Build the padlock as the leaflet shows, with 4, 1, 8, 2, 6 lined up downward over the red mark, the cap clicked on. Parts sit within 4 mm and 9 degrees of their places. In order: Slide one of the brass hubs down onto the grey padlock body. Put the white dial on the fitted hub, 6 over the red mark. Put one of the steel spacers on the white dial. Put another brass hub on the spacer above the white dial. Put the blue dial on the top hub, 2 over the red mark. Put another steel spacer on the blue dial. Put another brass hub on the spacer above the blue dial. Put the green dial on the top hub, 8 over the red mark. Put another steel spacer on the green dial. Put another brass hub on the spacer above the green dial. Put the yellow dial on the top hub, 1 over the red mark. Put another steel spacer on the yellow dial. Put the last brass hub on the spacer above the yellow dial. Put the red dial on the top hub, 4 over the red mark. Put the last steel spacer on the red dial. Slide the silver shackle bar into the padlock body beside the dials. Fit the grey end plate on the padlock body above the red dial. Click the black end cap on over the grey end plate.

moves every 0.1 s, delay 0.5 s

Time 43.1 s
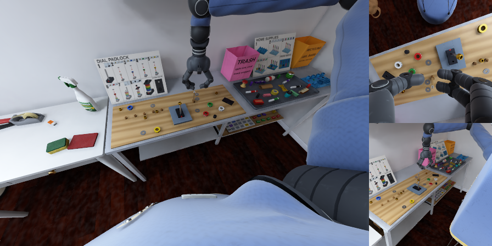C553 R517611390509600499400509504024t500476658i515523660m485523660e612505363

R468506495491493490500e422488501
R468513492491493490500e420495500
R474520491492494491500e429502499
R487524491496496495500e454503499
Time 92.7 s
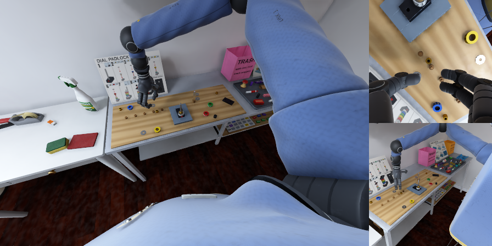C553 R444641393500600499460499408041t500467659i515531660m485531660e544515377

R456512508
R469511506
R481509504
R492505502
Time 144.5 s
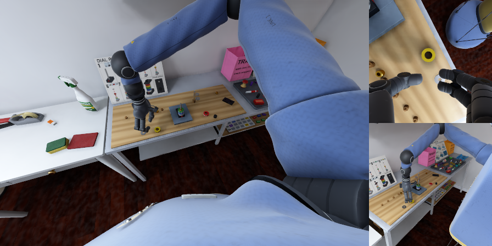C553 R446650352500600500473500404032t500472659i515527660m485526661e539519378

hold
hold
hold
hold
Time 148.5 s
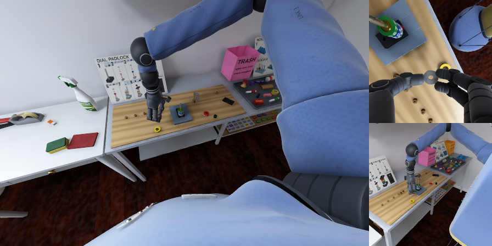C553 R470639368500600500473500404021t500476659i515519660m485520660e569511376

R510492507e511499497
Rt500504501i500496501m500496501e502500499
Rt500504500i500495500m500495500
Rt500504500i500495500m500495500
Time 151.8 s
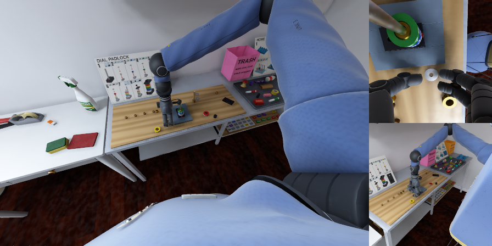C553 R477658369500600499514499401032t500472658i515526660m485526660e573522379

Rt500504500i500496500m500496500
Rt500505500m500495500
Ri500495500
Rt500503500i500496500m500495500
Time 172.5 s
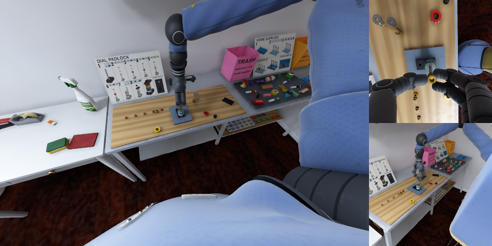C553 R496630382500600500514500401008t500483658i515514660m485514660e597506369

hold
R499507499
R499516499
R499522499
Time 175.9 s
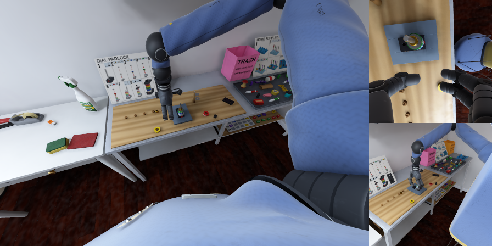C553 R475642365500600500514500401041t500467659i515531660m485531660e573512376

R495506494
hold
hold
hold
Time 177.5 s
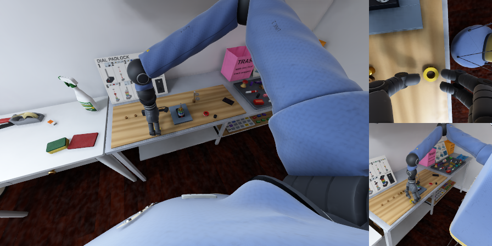C553 R461657354500600500514500401041t500467659i515531660m485531660e554524380

Rt500506500i500496500m500496500
Rt500507500i500495500m500495500
hold
Ri500495500m500495500
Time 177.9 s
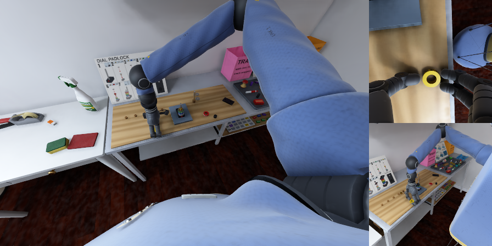C553 R461661354500600500514500401041t500467659i515531660m485531660e553526381

Ri500495500m500495500
Rt500497500i500501500m500495500
Ri500501500m500499500
Rt500500499i500499500
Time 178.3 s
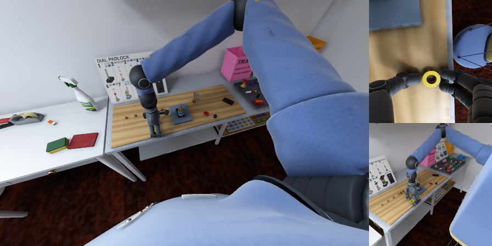C553 R461661354500600500514500401033t500472658i515527660m485528660e553526381

Rt500503499i500497499m500498499
Rt500504499i500496499
Rt500504499i500496499m500497499
R500494499t500504499
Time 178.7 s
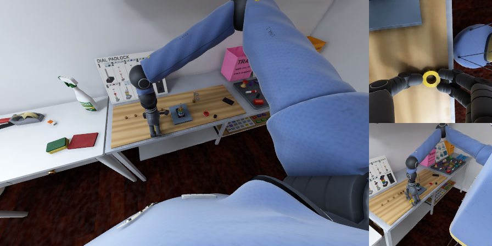C553 R461661354500600500514500401030t500472658i515525660m485524660e553526381

R501487500m500497499
R506477505500497500500i500496499m500497499e512482496
R514471511500493500500t500504499
R523468518500490500500
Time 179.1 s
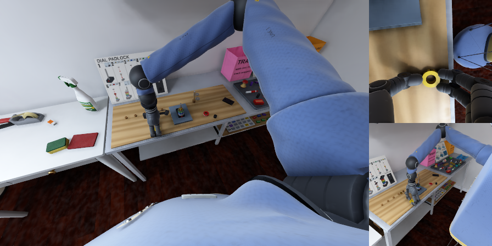C553 R461661354500600500514500401028t500473658i515524659m485523660e553526381

R530469523500487500500
R533470526500485500500
R532471526500484499500e540478489
R532470526500485499500e538477487
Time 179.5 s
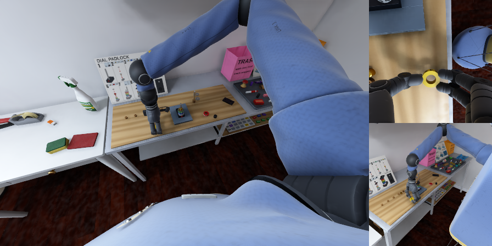C553 R464653356500600500518500402028t500473658i515524660m485523660e559519379

R531470525500486499500e537481487
R529474523500488500500e534484487
R524478519500491500500
R517483514500494499500
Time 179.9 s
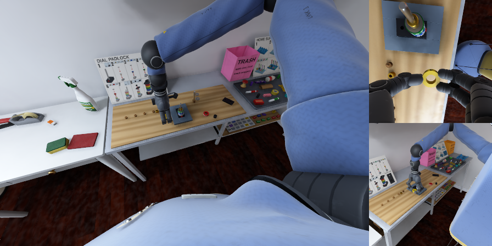C553 R477641367499600500538500408028t500473658i515524660m485523660e576510375

R511489508500496499500
R504494503
hold
hold
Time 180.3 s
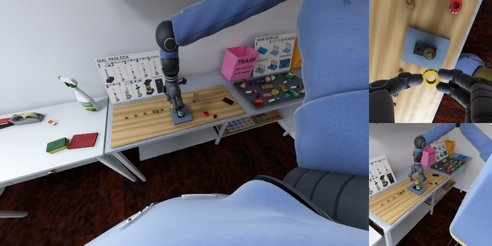C553 R489630377499600500554500416028t500473658i515524660m485523660e590502370

hold
hold
hold
hold
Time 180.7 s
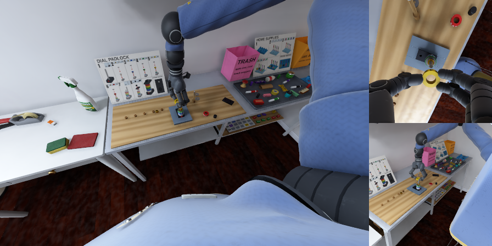C553 R492627379500600500557500418028t500473658i515524660m485523660e593501368

R504504503
R508509506
R509516506
R507521505
R504523502
R501522500501500500500
R499516498e498510504
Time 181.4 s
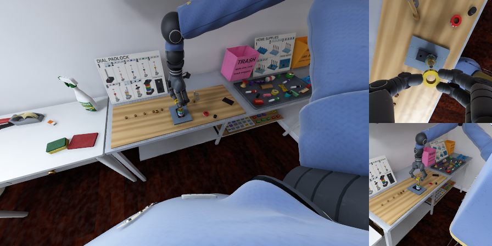C553 R494629380500600500557500418028t500473658i515524660m485523660e594502369

R499510498e498507503
R500505498e500506502
R500504499e501504501
Re501504501
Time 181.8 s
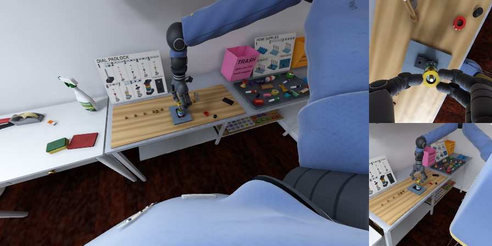C553 R496638382500600499557499418028t500473658i515524660m485523660e595508371

hold
hold
hold
R499502499
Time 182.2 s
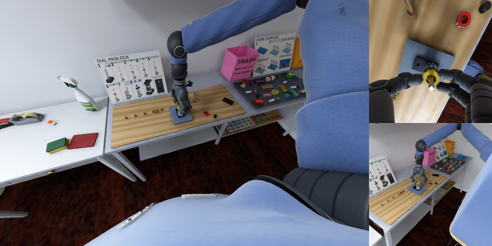C553 R496642382500600500557500418028t500473658i515524660m485523660e594510372

R499504499t500503499i500497499m500498500
R499503499t500501500i500499500m500499500
Rt500499500i500501500m500501500
R499499498t500498500i500502500m500502500
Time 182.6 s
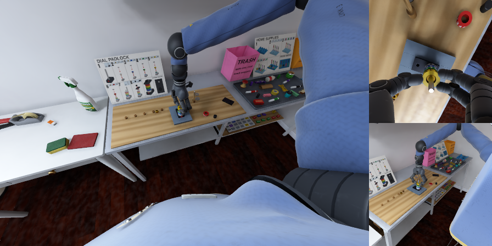C553 R496643382500600500557500418028t500473658i515524660m485523660e594510372

Rt500496500i500503500m500504500
Rt500496500i500504500
Rt500498500m500504500
hold
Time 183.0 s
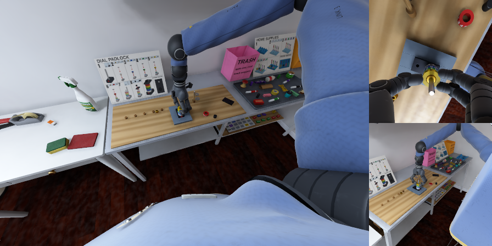C553 R496644382500600500557500418029t500473658i515525660m485524660e594511372

hold
hold
hold
hold
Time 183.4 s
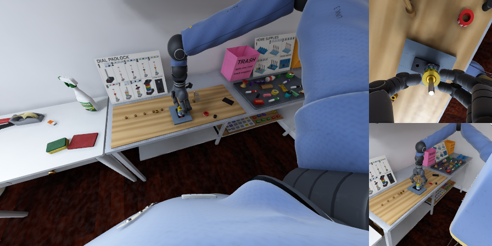C553 R496645382500600500557500418037t500469658i515529660m485528660e593511372

R499489499
R499477499t500502500
R499464499t500504499i500498499m500498499e506480491
R501460501t500503500i500497500m500497500e507477489
R508466511500499500500t500502500i500498500m500499500
R516479522t500503499i500498499m500498499
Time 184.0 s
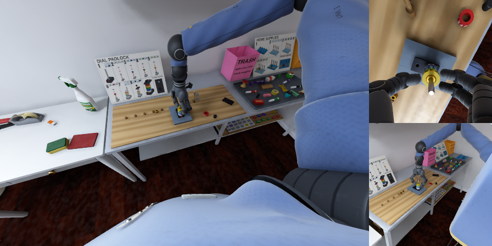C553 R496643382500600500557500418038t500469658i515529660m485529660e594511372

R524490534499497500500t500504499i500497499m500497499
R530497543500496499500t500499500i500499500m500499500
R533499546500496499500t500498501i500500501e516503495
R532500546501496500500t500497501m500501501e514504496
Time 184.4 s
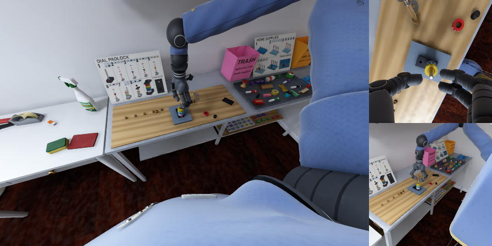C553 R498629384500600501557501418032t500472658i515527660m485527660e597502368

R531506543501496500500e511508499
R529516539501496500500e507514503
R524530533501497499500e503520507
R519541526502497499500e501528510
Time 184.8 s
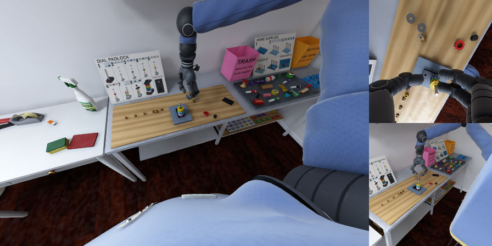C553 R509627401500600499561499421030t500473658i515526660m485526660e605502365

R513545519e505541512
R510542513e506542511
R506533508501500500500e503530508
R503521504e499517505
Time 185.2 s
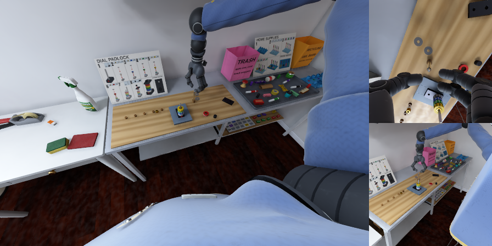C553 R522634418500600499565499424032t500472658i515526660m485526660e608507365

R500509500
hold
hold
hold
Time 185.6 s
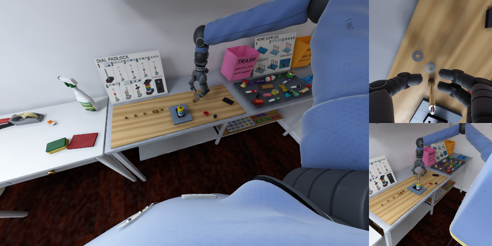C553 R526651424500600499567499426032t500472658i515526660m485526660e609521369

R500499499
hold
hold
hold
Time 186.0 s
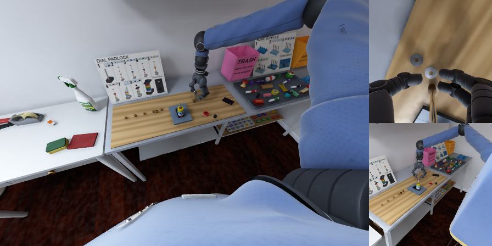C553 R527653425500600500567500426032t500472658i515526660m485526660e609522370

R499504499
R498511499
R498515499
R499514499
R500509499
R500504498
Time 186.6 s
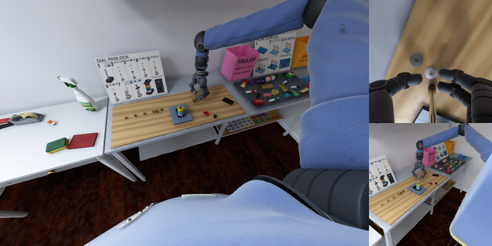C553 R527654425500600500567500426032t500472658i515526660m485526660e609522370

R499501498
hold
hold
Rt500506500i500495500m500495500
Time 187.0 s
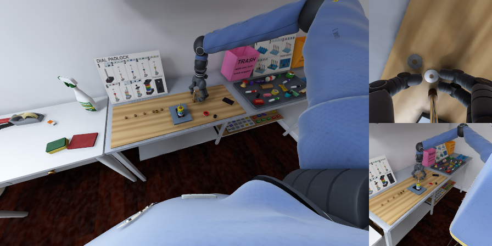C553 R527660425500600500567500426032t500472658i515526660m485526660e608526371

hold
hold
Rt500503500i500496500m500495500
Ri500496500m500495500
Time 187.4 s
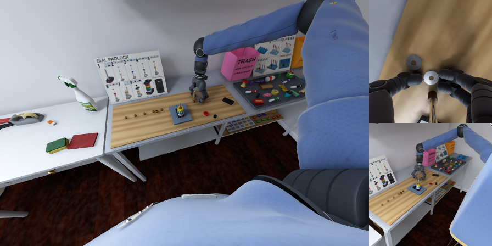C553 R527661425500600500567500426031t500472658i515526660m485526660e608526371

Rt500498500i500500501m500501500
Rt500500499i500499499m500499499
Rt500502498i500498499m500498499
R499496499t500504499i500496499m500496499
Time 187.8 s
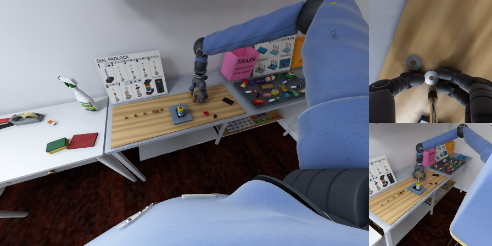C553 R526660425500600500567500426021t500477659i515522660m485521660e608526371

R499489499t500504499
R499476499
R500461499e503480494
R499451498e503474492
R497448496e503474491
R493453490e502478492
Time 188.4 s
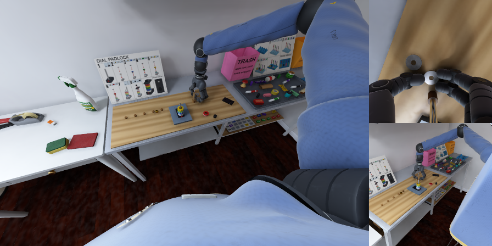C553 R526660425500600500567500426021t500477658i515521660m485520660e609526371

R487460482e499481494
R479469472e495485497
R472479462e491490500
R467487455e489493502
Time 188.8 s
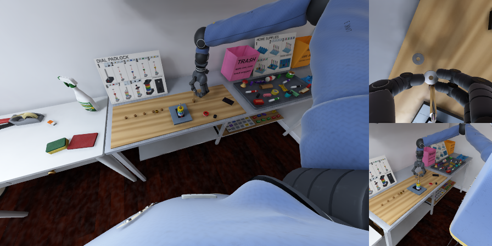C553 R526644425500600501567500426021t500477659i515521660m485520660e611515367

R465494452e486496504
R465498453e484498506
R465499452e481499507
R466499454e480500507
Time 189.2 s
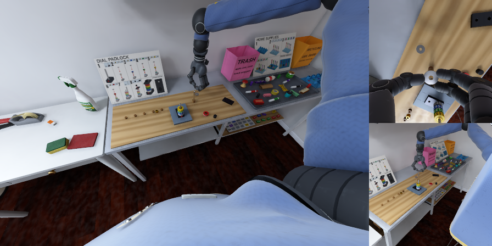C553 R520629416500600501567501425021t500477659i515521660m485520660e610508365

R469499458e480501507
R475499466e483501506
R482499476
R490500485
